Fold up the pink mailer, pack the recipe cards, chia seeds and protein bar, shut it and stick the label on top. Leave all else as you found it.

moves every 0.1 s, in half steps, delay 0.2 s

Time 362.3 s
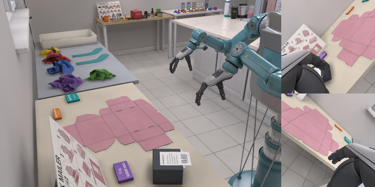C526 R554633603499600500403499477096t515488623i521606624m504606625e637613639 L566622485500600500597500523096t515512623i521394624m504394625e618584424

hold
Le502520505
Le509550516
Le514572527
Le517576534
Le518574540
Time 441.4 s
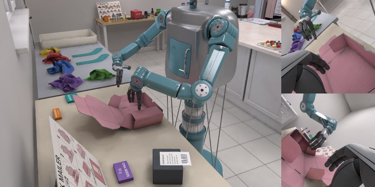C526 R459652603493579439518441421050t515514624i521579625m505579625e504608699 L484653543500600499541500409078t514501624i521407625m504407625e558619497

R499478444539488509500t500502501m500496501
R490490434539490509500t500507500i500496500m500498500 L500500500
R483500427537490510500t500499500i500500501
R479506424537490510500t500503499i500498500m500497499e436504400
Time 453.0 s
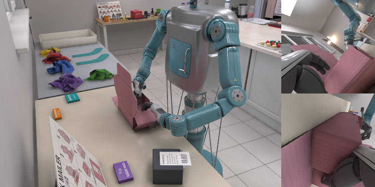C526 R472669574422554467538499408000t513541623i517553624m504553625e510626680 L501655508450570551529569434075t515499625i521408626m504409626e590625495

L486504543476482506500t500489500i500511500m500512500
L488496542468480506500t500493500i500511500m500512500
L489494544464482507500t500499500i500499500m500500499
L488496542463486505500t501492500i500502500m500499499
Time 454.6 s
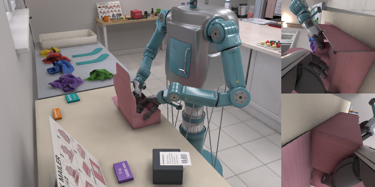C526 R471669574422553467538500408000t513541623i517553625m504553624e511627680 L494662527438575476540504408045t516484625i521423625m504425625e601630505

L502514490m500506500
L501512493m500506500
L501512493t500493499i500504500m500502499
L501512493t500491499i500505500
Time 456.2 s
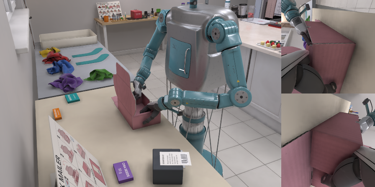C526 R471669574422553467538500408000t513541623i517553625m504553624e511627680 L495669522439574473539500408009t516461621i521436624m504438625e602629503

Lt501490497i500506499m500508498
Lt501489496m500509497
Lt501488496i500507498m501510497
Lt501487495i499508498
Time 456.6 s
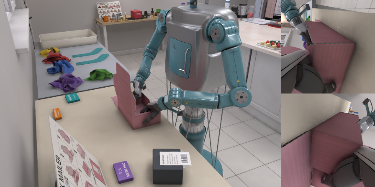C526 R471669574422553467538500408000t513541623i517553625m504553624e511627680 L495669521439574473539500408006t516460622i521439624m504439625e602629502

L496504500t501485494i499508497m501511496
L493512503t501487495i499507498
L491522504500500500500t501489496i500505498m500509496
L493528503t501491497i500503499m500508497
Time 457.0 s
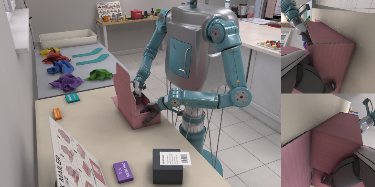C526 R471669574422553467538500408000t513541623i517553625m504553624e511627680 L495669521439574473539500408004t516460622i521440624m505440625e602629503

L494532501t502491497i501500500m500506498
L496532502m500505499
L496534502t502491497i500501500
L497536499i500501500
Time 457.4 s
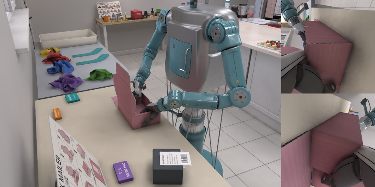C526 R471669574422553468538500408000t513541623i517553625m504553624e511627680 L494671522438574473539500408005t514462623i521442623m505443624e601629503

L497536499t503491498
L497536499i500499500m500503499
hold
hold
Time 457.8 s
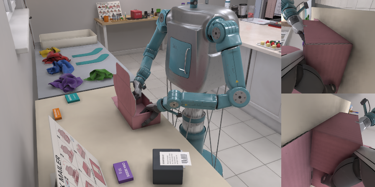C526 R471669574422553468538500407000t513541623i517553625m504553624e511627680 L494672522440575474540500408006t513464623i521443623m505444625e600630503

hold
L498534496t504491497
Lt503492498i500499501
L498536496t503493498m500502499
Lt503494499i500498501
Lm500501500
R497502497500500500500 L497502497500500500500t503494499
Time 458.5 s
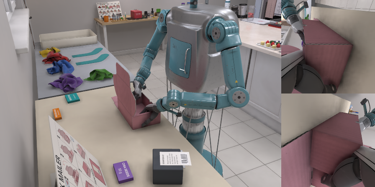C526 R471669574422553468538500407000t513541623i517553625m504553624e511627680 L494672522441576473541500409007t512465624i521441624m504444624e600630504

L497502497
Lt503494499i500501500m500504499
hold
Lt501493498
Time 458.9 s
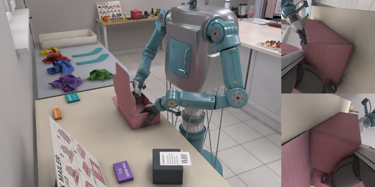C526 R471668573422554468538500407000t513541623i517553625m504553624e510627680 L494672522443578473541499409008t514464624i521439624m504443625e599630504

Li500501500m500505498
L500512500499506507500
L497520499497508512500t500494498
L498526496m500503499
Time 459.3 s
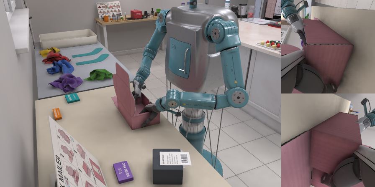C526 R471668573422554468538500407000t513541623i517553625m504553624e510627680 L494672522442577473541499409007t514464624i521441624m504444626e599630504

L500532496499504507500t501492498
hold
L502530495499506507500t501494498
Lt500498500m500501500
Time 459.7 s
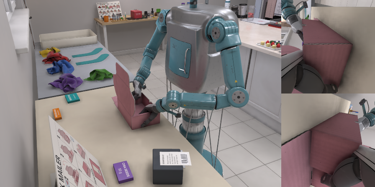C526 R471668574422553468538500407000t513541623i517553625m504553624e511627680 L493673522440575474540500408008t515466624i521441624m504445625e599630503

Lt500501500m500499500
Lt500501500i500498500
L502530495t500502500i500497500m500498500
Lt501502500i500497500m500497500
Lt501505500i500494501m500493500
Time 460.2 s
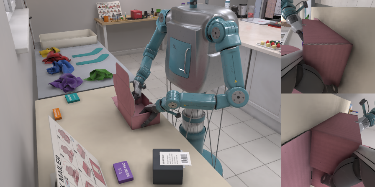C526 R471668574422553468537499407000t513541623i517553625m504553624e511627680 L493673522440576474540500408010t514467625i521441624m504444625e599630503

Lt501506500i500493501m500490500
L502528495t500504500i500493501
Li500493501
Rt504525488i503483492 Li500494501
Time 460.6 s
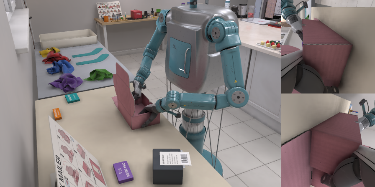C526 R471668574422553468538499407000t513541623i517553625m504553624e511627680 L493673522440576474540500408020t515472625i521436625m504437625e599630503

Li501495501
Li501495501
Li501496500
hold
Li501496500
hold
